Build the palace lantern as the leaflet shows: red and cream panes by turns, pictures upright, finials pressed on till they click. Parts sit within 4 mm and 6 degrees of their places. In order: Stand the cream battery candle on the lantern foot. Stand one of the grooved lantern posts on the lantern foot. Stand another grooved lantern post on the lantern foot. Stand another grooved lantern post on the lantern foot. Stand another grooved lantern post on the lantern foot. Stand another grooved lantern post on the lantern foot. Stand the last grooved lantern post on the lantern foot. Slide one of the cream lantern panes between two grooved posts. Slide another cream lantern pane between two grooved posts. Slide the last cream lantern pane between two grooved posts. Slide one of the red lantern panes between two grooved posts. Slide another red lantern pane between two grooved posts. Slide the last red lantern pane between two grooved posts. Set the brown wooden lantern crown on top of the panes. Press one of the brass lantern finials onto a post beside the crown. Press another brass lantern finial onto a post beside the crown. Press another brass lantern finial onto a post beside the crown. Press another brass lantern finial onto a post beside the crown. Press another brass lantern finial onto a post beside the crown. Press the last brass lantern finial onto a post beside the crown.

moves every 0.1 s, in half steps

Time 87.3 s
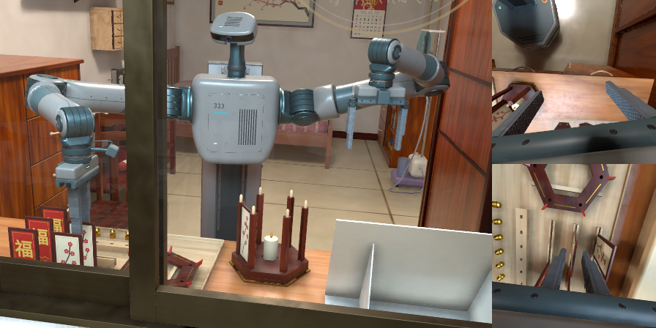C517 R403634535500600500485500401032e359561608 L593589594500600500600500505128e649544654

R497540503
R499518502500500500500
R499506502
hold
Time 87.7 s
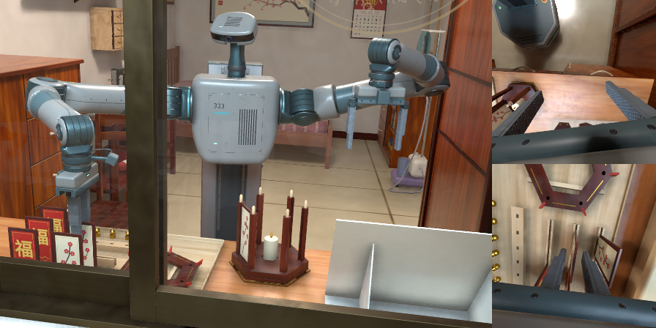C517 R403638535500600500485500401032e359563608 L593589594500600500600500505128e649544654

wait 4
R502498501
R503498503
hold
hold
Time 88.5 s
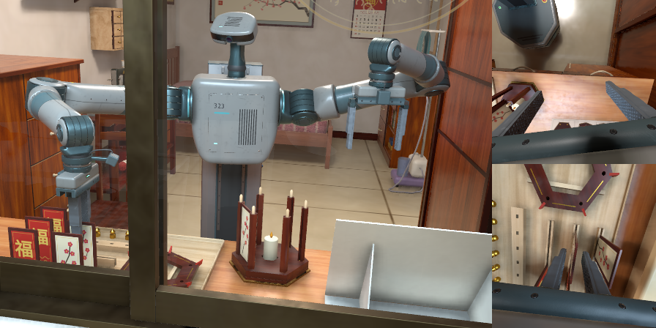C517 R403638535500600500485500401032e359563608 L593589594500600500600500505128e649544654

hold
hold
R499498502500500500468
hold
hold
